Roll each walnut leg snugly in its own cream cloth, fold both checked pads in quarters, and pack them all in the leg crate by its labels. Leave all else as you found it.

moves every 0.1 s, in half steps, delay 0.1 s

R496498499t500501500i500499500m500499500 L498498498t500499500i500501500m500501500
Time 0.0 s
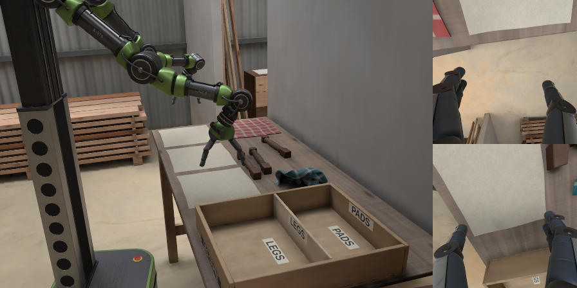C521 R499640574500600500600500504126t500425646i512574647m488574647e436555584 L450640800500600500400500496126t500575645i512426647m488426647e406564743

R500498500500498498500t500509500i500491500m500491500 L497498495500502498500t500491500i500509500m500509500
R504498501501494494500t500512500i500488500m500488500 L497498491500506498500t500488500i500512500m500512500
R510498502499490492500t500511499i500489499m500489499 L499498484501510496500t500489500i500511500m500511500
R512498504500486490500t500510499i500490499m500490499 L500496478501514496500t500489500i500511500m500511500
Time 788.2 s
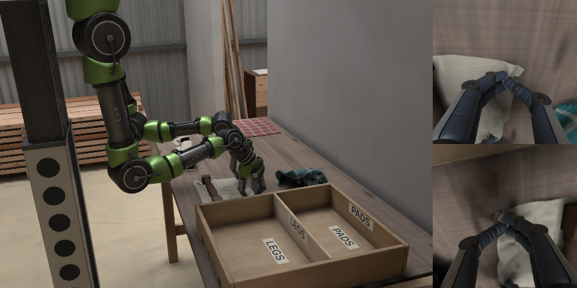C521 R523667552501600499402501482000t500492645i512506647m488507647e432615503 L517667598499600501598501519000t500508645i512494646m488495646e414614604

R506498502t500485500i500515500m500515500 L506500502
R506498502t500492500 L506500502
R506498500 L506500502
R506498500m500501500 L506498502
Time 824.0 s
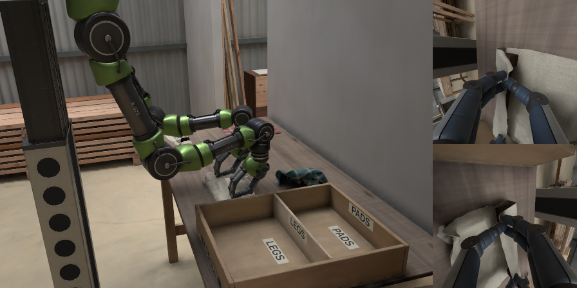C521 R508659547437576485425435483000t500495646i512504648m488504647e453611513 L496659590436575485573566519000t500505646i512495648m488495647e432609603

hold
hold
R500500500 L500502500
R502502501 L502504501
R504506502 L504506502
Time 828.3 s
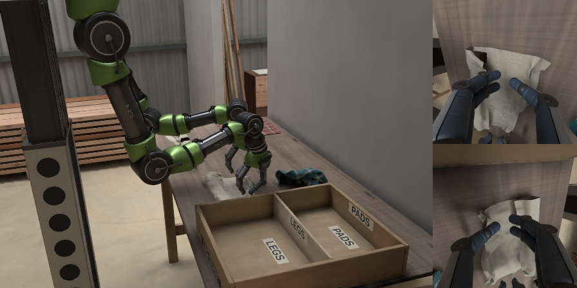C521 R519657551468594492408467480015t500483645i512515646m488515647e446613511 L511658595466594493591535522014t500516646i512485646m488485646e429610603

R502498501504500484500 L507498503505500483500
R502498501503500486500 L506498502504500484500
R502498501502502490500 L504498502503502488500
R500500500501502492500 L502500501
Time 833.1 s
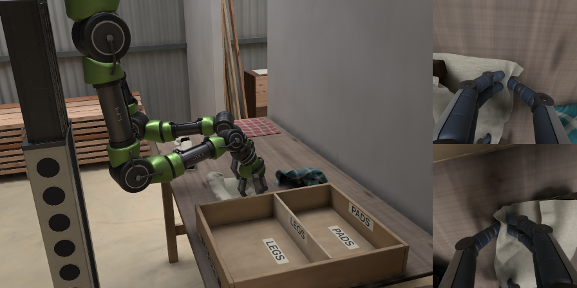C521 R524668553501600499402501483003t500490645i512509646m488510646e433615504 L519668599499600500598501521001t500510645i512492647m488492647e416614604

Rt500505500i500495500m500496500 Lt500495500i500505500m500505500
Rt500505500i500495500m500496500 Lt500495500i500505500m500505500
Rt500505500i500495500m500496500 L496504500t500494500i500506500m500506500
R498504499t500506500i500494500m500495500 L496504500t500495498i500504498m500504498
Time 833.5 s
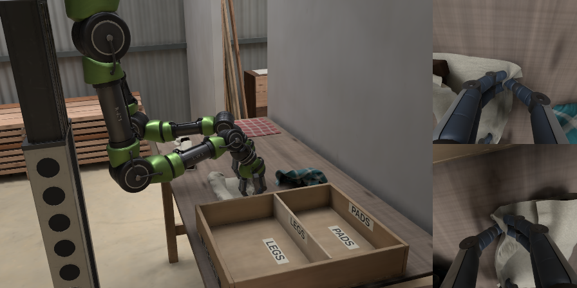C521 R524667553501600499402501483000t500493646i512506647m488507647e433615504 L519667599500600501598500521000t500507647i512495648m488495648e416614604

Rt500502499i500498499m500494500 Lt500491496i500508497m500508497
R498504499t500505498i500496498m500497499 Lt500488494i500510495m500510495
Rt500509496i500492497m500494497 Li500510496
R498502499t500512495i500490496m500492496 Lm500509496
R498502499t500512495 L496502500
hold
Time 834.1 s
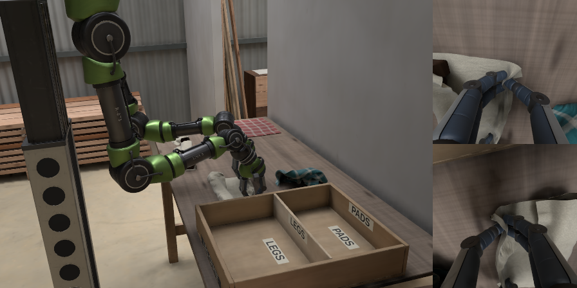C521 R524667553501600499402501483000t500494647i512505648m488506648e433615504 L519667599499600500598500521000t500507647i512495648m488496648e416614604

L496504498
hold
R497502501
hold
hold
R497504501 L499502497
hold
R497502501 L499504497
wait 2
R497500501 L496500498
R497496501 L496498498
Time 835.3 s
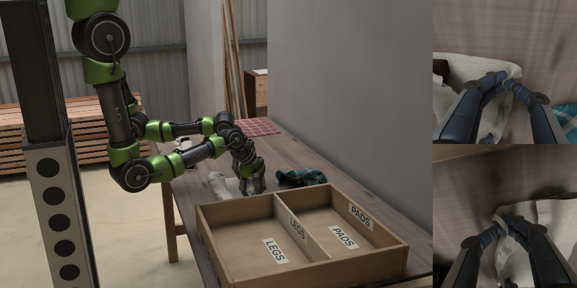C521 R524667553501600499402501483000t500494647i512505648m488506648e433615504 L519667598499600501598501521000t500507647i512495648m488496648e416614604

R496492500 L494492500
R494486500 L492486499
R492482499 L490480498
R490478498 L486476497
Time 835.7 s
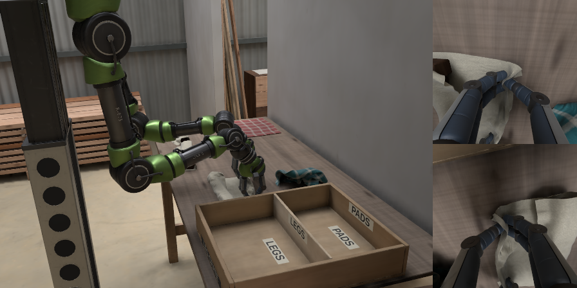C521 R524666553501600499402501483000t500494647i512505648m488506648e433615504 L518666598499600500598501521000t500507647i512495648m488496648e416614604

R487476495501498498500 L484472498501500498500
R483474493 L480470496
R479474494502498496500 L478468495502500496500
R477472493502498496500 L474468494
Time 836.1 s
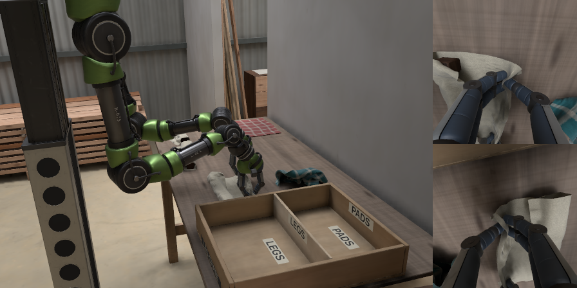C521 R522663553502600499402502482000t500494647i512505648m488506648e431615503 L516662598500600501598500521000t500507647i512495648m488496648e413614604

R474472494500496494500 L471468492502498496500
R473470493500496494500 L471466492500498496500
R471472492500498494500 L468468493500498494500
R471474492502498494500 L468468493
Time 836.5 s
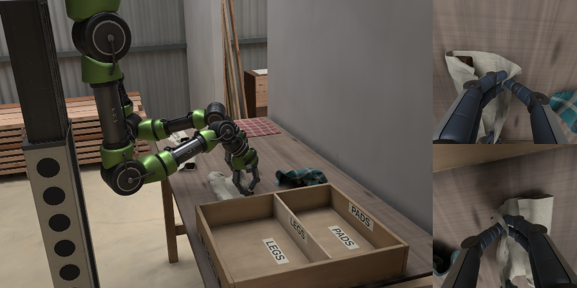C521 R518658552505600500402505480000t500494647i512505648m488506648e427616500 L512657597502600501598498521000t500507647i512495648m488496648e409615605

R469478492501498492500 L466472493502498494500
R467480491502498490500 L465474490502498494500
R463484489503498486500 L463476489502498490500
R463486489504498484500 L461478490503498488500
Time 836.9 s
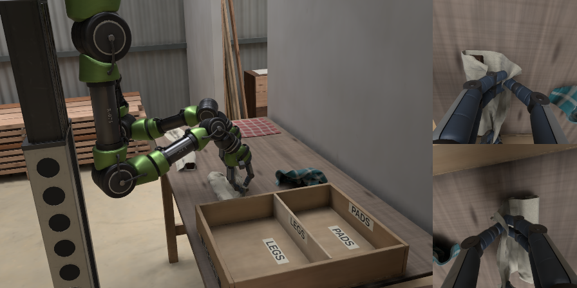C521 R514654550509600501403509479000t500494647i512505648m488506648e422615497 L507652595505600502597494522000t500507647i512495648m488496648e403615605

R463490489504498484500 L459480490503498488500
R465494490504498484500 L458484492503498486500
R467498491504498484500 L456490491503498486500
R469500492502498484500 L456496491504500484500
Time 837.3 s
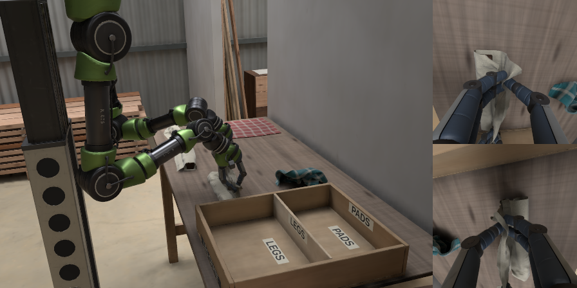C521 R508652549518598503404518478000t500494647i512505648m488506648e414614490 L500649594512599504596487523000t500507647i512495648m488496648e395616607

R471502492502500484500 L459498490504500484500
R473504493503500482500 L459502490505500483500
R474504494505500483500 L461504490505500483500
R476506495505500483500 L463508491504500480500
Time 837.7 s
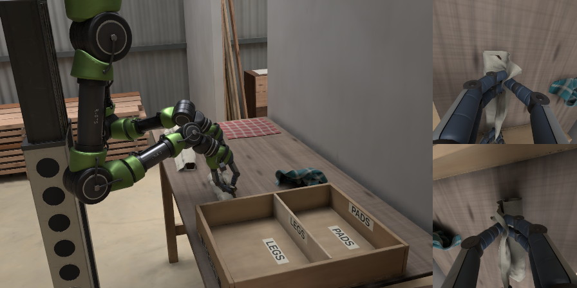C521 R503653547527596505406528478000t500494647i512505648m488506648e408612483 L494648592521598506595478523000t500507647i512495648m488496648e385615610

R477508493504500484500 L464512492504498480500
R479510494504500484500 L466514493504498480500
R481512494504500484500 L471518492506498481500
R483514495503500482500 L473522493505498483500
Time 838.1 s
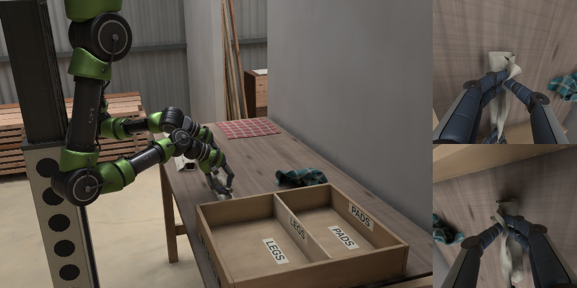C521 R500654547536593508409537479000t500494647i512505648m488506648e404610476 L488650591532594509591467523000t500507647i512495648m488496648e376613616

R484514496503500482500 L476524495505498483500
R486514497504498484500 L478524495505500483500
R487512499503498486500 L483524495504500484500
R490510498503498488500 L486520497503500486500
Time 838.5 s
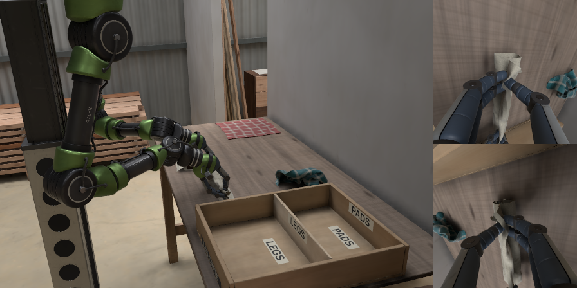C521 R498656546545589509414546480000t500494647i512506648m488506648e403608471 L484654590542590512587457523000t500507647i512495648m488496648e371610621

R492508499502500490500 L488518497503500488500
R494508498503500493500 L491514496502500490500
R496506498502500494500 L493512497501500492500
R496504498502500494500 L494510498
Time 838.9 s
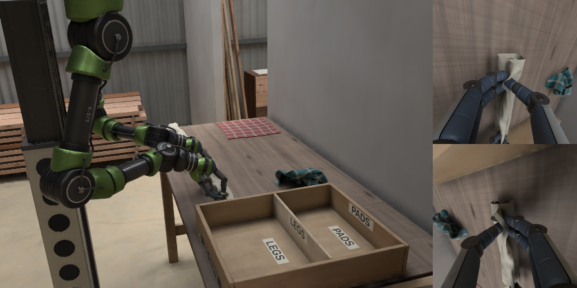C521 R496658546550586511417552480000t500494647i512506648m488506648e402607468 L483657590548587514584450522000t500507647i512495648m488496648e369609625

hold
L497504501501500498500
hold
L500500500
